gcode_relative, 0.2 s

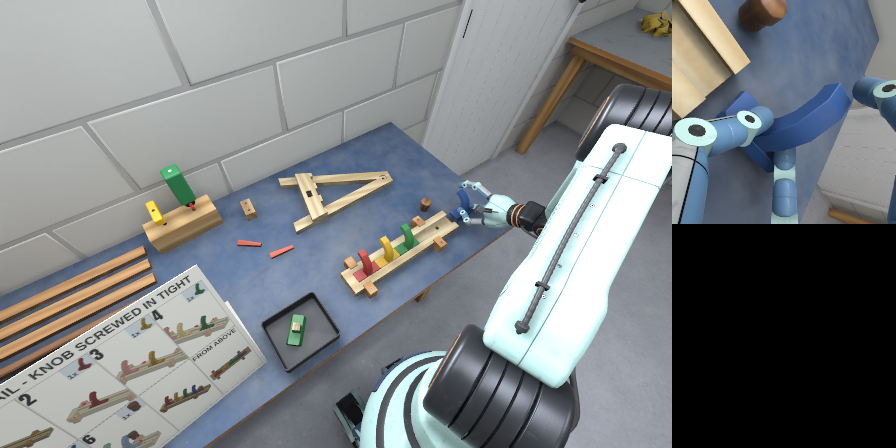R 322 -454 53, 82 5 -58, 33 -86 38, 49, tips 0 -18 147, 54 32 147, -14 9 146. Base. Camera 34 173 760, 49 -30 -82, -51 -86 0

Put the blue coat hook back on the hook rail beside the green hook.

G91 G1 X-1.6 Y5.4 Z-0.1 A2.5 B0.1 C-1.3 S33.8
